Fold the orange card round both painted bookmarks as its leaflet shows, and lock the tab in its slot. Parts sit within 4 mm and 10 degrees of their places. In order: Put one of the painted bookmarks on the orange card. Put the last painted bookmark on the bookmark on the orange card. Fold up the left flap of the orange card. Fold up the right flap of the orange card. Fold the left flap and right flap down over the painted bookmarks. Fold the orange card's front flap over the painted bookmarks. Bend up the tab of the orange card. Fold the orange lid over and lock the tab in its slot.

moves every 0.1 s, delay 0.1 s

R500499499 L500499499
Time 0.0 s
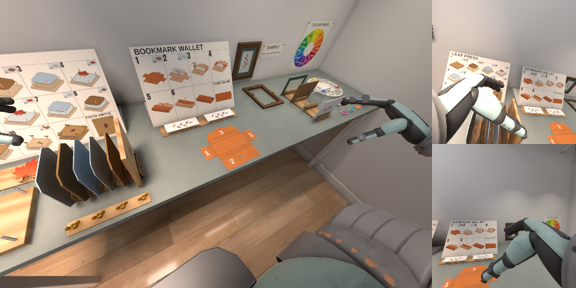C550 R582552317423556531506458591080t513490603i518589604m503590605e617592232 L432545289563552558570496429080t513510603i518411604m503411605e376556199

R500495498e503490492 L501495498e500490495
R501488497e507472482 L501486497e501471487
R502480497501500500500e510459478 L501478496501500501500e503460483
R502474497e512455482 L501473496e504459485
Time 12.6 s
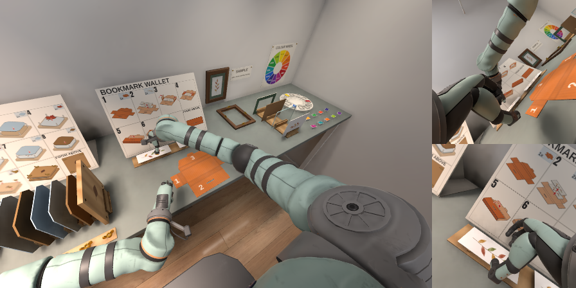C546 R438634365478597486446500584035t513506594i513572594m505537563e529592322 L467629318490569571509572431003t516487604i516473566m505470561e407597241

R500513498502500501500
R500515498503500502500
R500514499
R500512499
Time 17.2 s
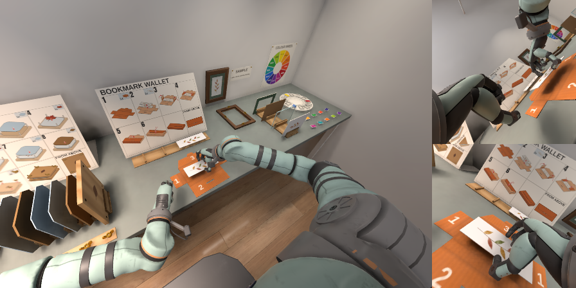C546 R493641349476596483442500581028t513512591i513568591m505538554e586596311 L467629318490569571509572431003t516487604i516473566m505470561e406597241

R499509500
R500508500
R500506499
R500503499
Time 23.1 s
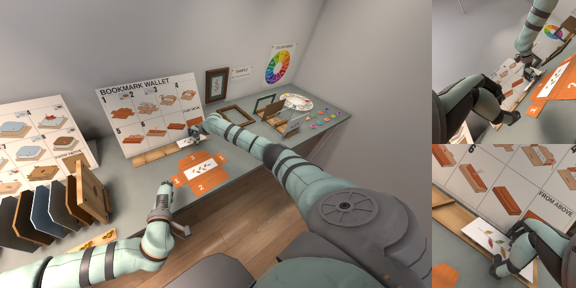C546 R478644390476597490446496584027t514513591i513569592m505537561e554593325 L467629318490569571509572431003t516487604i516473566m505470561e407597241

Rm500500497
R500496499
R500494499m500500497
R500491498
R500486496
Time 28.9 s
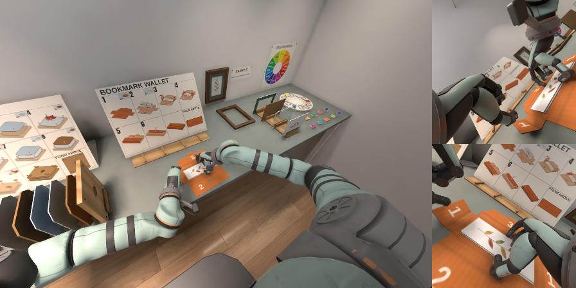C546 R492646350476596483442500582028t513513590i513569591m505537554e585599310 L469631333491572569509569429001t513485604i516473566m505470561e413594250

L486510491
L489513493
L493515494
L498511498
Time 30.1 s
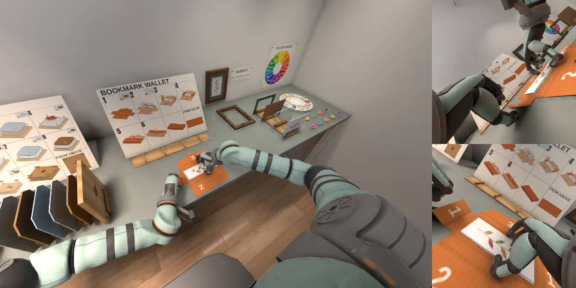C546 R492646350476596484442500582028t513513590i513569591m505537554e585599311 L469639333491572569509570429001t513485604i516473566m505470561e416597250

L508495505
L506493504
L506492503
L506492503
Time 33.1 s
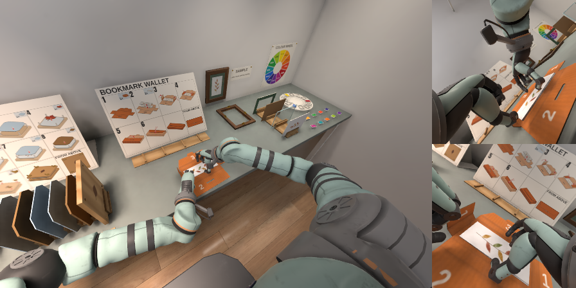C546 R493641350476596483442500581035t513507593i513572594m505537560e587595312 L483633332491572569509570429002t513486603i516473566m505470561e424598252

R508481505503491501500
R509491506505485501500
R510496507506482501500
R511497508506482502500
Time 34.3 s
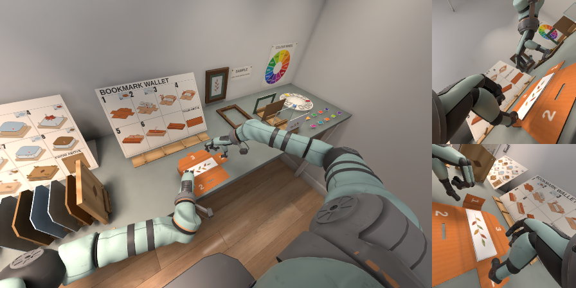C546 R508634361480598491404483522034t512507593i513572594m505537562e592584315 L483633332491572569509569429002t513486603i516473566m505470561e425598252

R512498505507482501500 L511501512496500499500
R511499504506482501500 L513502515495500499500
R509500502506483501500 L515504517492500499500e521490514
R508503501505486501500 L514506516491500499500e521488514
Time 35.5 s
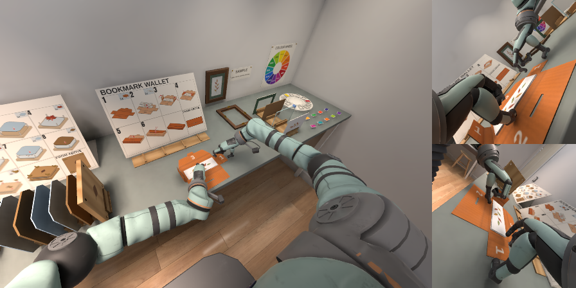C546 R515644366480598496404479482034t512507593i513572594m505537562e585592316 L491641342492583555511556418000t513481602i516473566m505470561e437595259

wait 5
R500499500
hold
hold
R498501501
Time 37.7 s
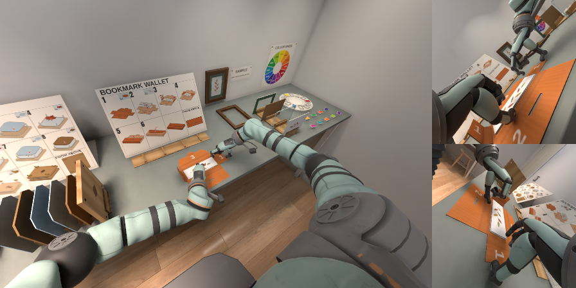C546 R512644365480598497404480482037t512504594i513572594m505537562e584592316 L491641342492583555511556418000t512480602i516473566m505470561e437595259

R498493498
R498491497t503503499
R497491496
R495492495t503503499
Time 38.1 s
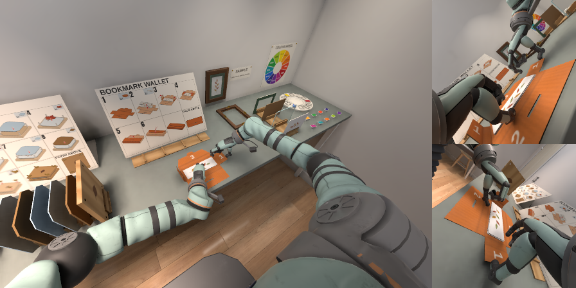C546 R512641365480598497404480482037t512505594i513572594m505537562e585591316 L491641342492583555511556418000t512479602i516473566m505470561e437595259

R494493495
R493493494t504503499
R492494493t504503499
R492496493t504503499
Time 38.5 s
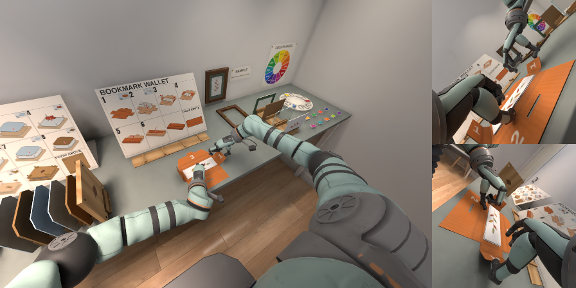C546 R510638363480598497404480482035t513507593i513572594m505537562e586589317 L491641342492583555511556418000t512479602i516473566m505470561e437595259

R492498493
R493498494
R497496496t503499501
R501494499
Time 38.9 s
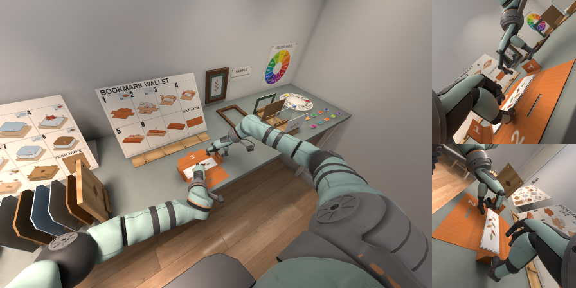C546 R508637361480598497404480482033t516509592i513572594m505537562e586589317 L491641342492583555511556418000t512479602i516473566m505470561e437595259

R506496504t499498501
R511501508t497498501
R512506508
R511510507t498499500
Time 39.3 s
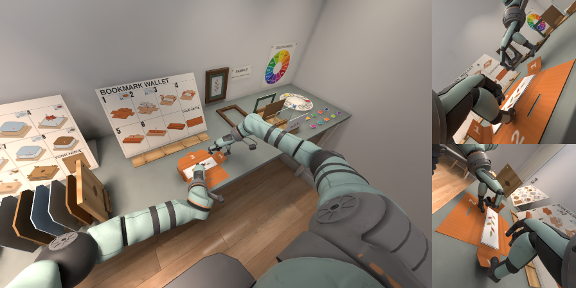C546 R512638364480598496404480482035t514507594i513572594m505537562e586589316 L491641342492583555511556418000t512479602i516473566m505470561e437595259

R508512505
R505512503t499500500
R501510500
R498507498
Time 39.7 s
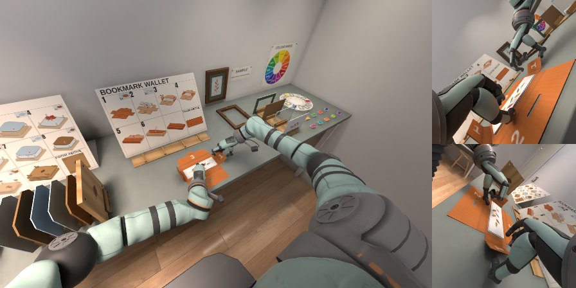C546 R514643366480598496404479482035t513507594i513572594m505537562e585592316 L491641342492583555511556418000t512479602i516473566m505470561e437595259

R498504498
hold
Rt501500500
hold
R498498499
R494499496
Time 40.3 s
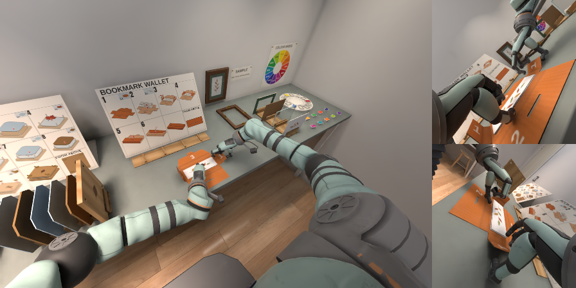C546 R513645366480598496404480482035t513507594i513572594m505537562e584592316 L491641342492583555511556418000t512479602i516473566m505470561e437595259

R489499493500501500500t499500500
R488499492t500499500
R489498492t499500500
R491495493t501500500
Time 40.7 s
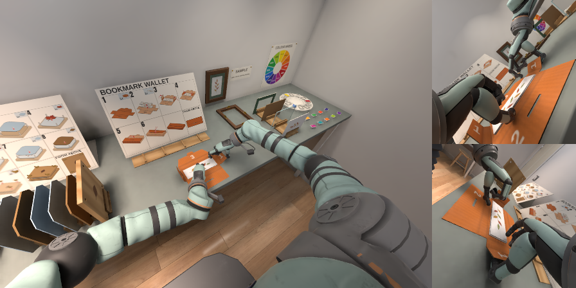C546 R509645363480598497404480483035t513506593i513572594m505537562e584593315 L491641342492583555511556418000t512479602i516473566m505470561e437595259

R493493494
R494493495t501500500
R494493495
R494493495
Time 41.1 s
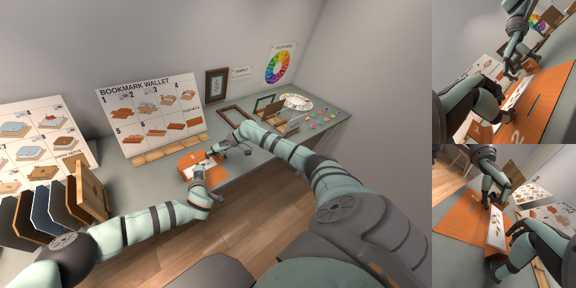C546 R506643361480598497404480483036t513506594i513572594m505537562e584592316 L491641342492583555511556418000t512479602i516473566m505470561e437595259

R493493495
R492495494
R491497493t501502500
R491499494
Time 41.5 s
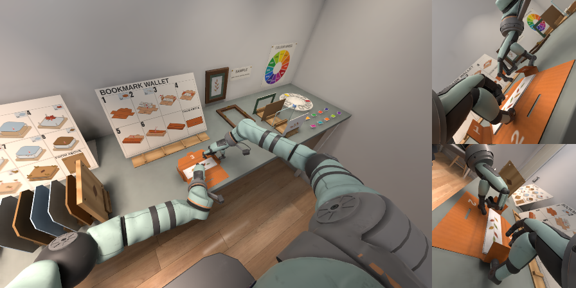C546 R503640359480598497404480483036t513506593i513572594m505537562e584592316 L491641342492583555511556418000t512479602i516473566m505470561e437595259

R493500495t501501500
R502499501
R511497508 L499500499
R515497514500500501500 L499493498
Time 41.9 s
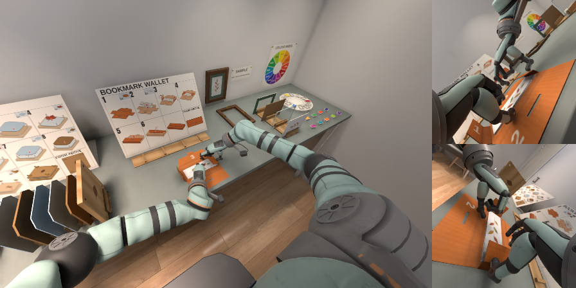C546 R503640359480598497404480483034t514507593i513572594m505537562e584592316 L491641342492583555511556418000t512479602i516473566m505470561e437595259

R514497519500500503500t499500500 L498486496501501500500
R504493521499501506500 L491485489506501501500t500503501
R493490521498502509500t499499500 L483488481510500501500e477505490
R490490518498502508500 L474493476512500501500e471506486
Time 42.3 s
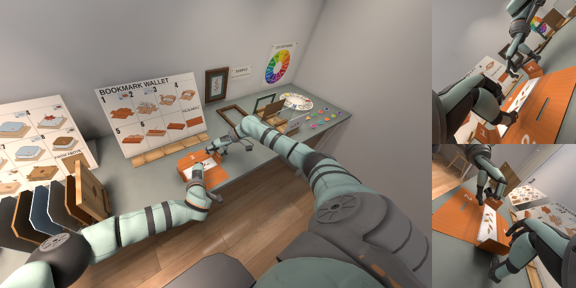C546 R506639367473596495405473484034t513507593i513572594m505537562e579593317 L488636339492580560510560421001t513486604i516473566m505470561e430596256

R491492514499502505500 L468496475511500501500e467506482
R494495507 L464498480e467501483
L464499488e469495487
R501498499 L471499501501500500500e480491496
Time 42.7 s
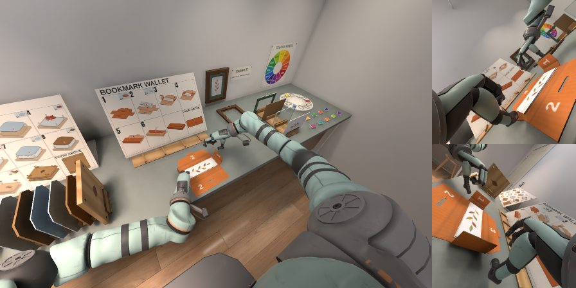C546 R503636373467594494407466486035t513506593i513572594m505537562e576593320 L475635330491572568509569428001t513486604i516473566m505470561e416597249

L480499511e491490503
L490498509
L497498503
hold
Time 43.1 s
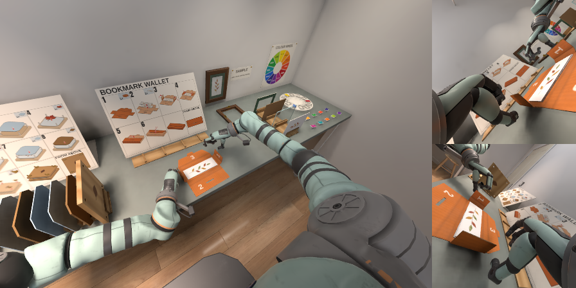C546 R503636373467594494407466486035t513506593i513572594m505537562e576593319 L468635333491572569509569429001t513485604i516473566m505470561e413594250

hold
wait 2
Rt500499501i500502501m500500501
Rt500492506i500511502m499503511
Rt500481507i502524501m498521529
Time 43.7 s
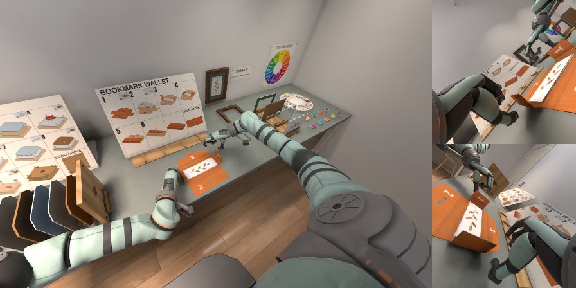C546 R503636373467594494407466486039t513504595i513576596m505537565e576593319 L468635334491572569509569429001t513485604i516473566m505470561e413594250

Rt500471501i504532496m498555532
Rt499470490i505524494m499568517
Ri504515493m500551501
Rt500490491m500525494
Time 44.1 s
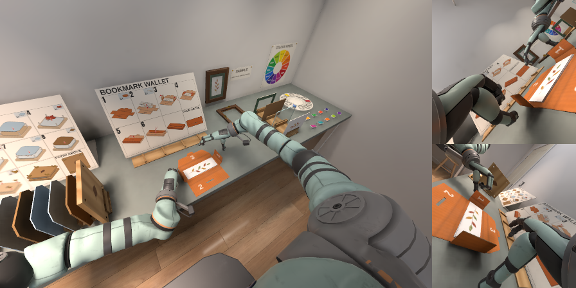C546 R503636373467594494407466486080t513473594i517607591m503600596e576593319 L468635334491572569509569429001t513485604i516473566m505470561e413594250

Rm500511495
hold
R497499498
R494499496500499501500 L500499500
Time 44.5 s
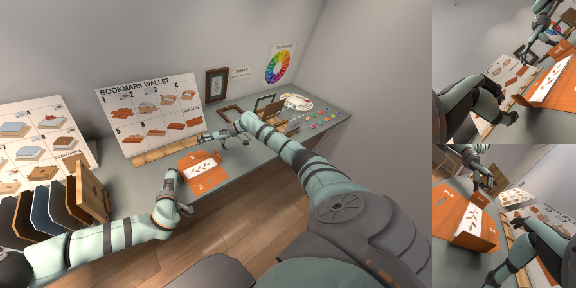C546 R503636372467594494407466486080t513469589i518610589m503610591e576593320 L468635334491572569509570429001t513485604i516473566m505470561e413594250

R491498494500498501500 L500499502
R488498493500497500500 L499499503
R486498492500496499500 L499499503
R485498492500496500500 L499499504
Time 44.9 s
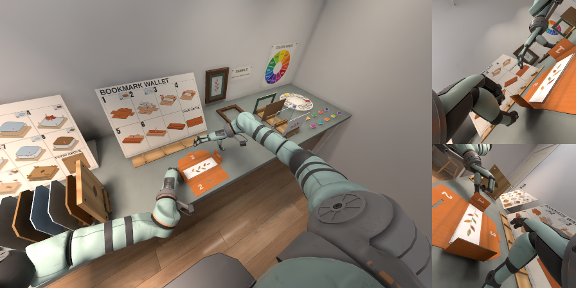C546 R498637370467594492408466482080t513469589i518610589m503611591e573593320 L468635335491572569509569429001t513485604i516473566m505470561e414593251

R486499490500494500500 L502498504
R489501487500490500500 L506497504
R491501486501487499500 L508497505
R493500485501486497500 L509497505
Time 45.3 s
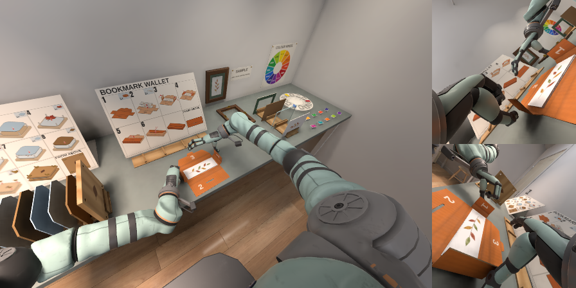C546 R493638365469594488411467470080t513469589i518610589m503611591e568594322 L470635338491572569509570429001t513485604i516473566m505470561e417594252

R493498485501486496500 L508496504
R494499486501486495500 L507496503
R494499487502488495500 L507496504
R493499488502491495500 L507496504e508496507
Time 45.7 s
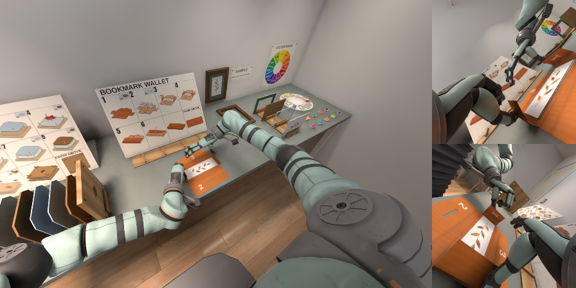C546 R491638359478596485417473451080t513469589i518610589m503611591e563592324 L473634340491572569509569429001t513485604i516473566m505470561e420594254

R493500490502494495500 L507496503
R494500493503497495500 L506496503
R494500494503499495500 L506497502
R495500495502500496500 L505497502
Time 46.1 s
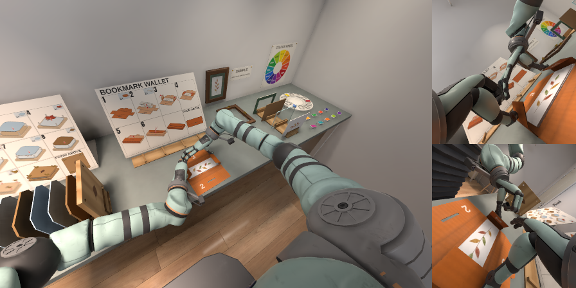C546 R488639357486598488418482446080t513468589i518610589m503611591e561591325 L476633342491572569509569429001t513486604i516473566m505470561e423593256

R496500496501500497500 L503498501
hold
hold
L500498499
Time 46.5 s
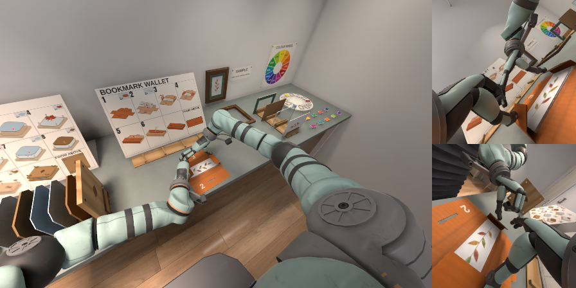C546 R487639356489599488418484445080t513468589i518610589m503611591e560591325 L477633343491572569509569429001t513485604i516473566m505470561e424593256

Rt500501500
hold
R500499498
hold
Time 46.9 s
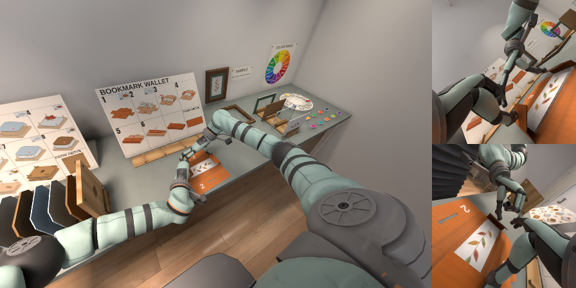C546 R487639356489599488418484445080t513469588i518610589m503611591e560591325 L477633343491572569509569429001t513485604i516473566m505470561e424593256

R500498498t501500500
hold
Rt500500501
Rt501500500
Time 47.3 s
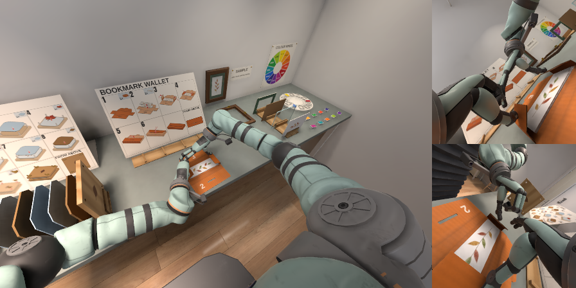C546 R487639356489599488418484445080t513469588i518610589m503611591e561591325 L477633343491572569509569429001t513485604i516473566m505470561e424593256

R500499499501500499500
R502501500502500496500t500500501
R503503501503499493500t500500501
R502505500504499493500t499500501
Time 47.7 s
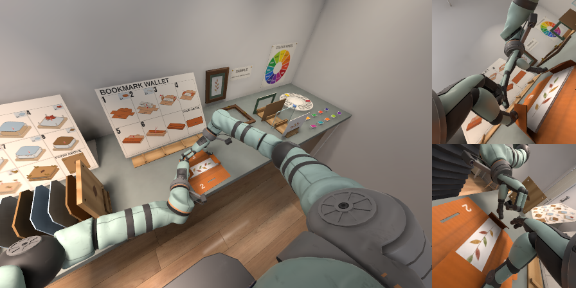C546 R488640356494599491417490445080t514469589i518610589m503611591e560590326 L477633343491572569509569429001t513485604i516473566m505470561e424593256

R501506499504499494500
R501505499503500495500t499500500
R501505499502500496500t499500500
R500505499t499500500
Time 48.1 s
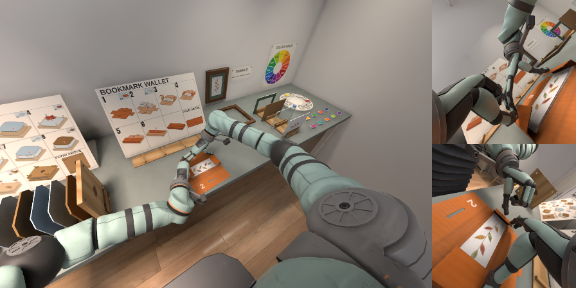C546 R489643357502600496417499444080t513469589i518610589m503611591e559590326 L477633343491572569509569429001t513485604i516473566m505470561e424593256

R500504499500500499500t499500500i499500501
R500504499t498500500
R500504499t499500500i499499501
R500505498500500500500
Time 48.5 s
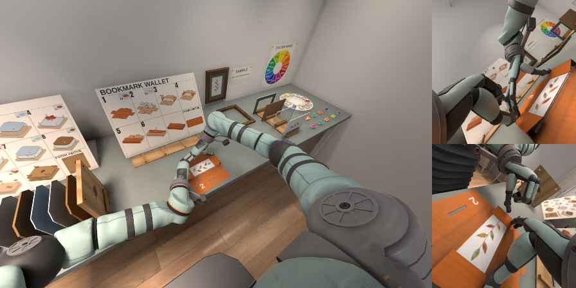C546 R489645357504600496417501444080t513468589i518611589m503611591e558590326 L477633343491572569509570429001t513485604i516473566m505470561e424593257

R500505499t499501500
R500505499
Rt498501500i500497503
Ri499496503
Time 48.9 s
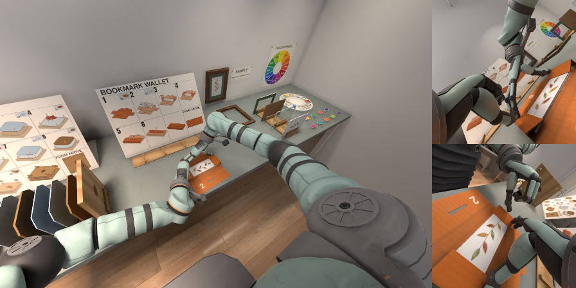C546 R489645358504600497417501444080t513468588i518613588m503611591e557590327 L477633343491572569509570429001t513485604i516473566m505470561e424593257

Rt498501501i499495504
Ri499494504
R500504498500500500500i499494504 L501497497
R500505498501500499500i499493504 L503495493
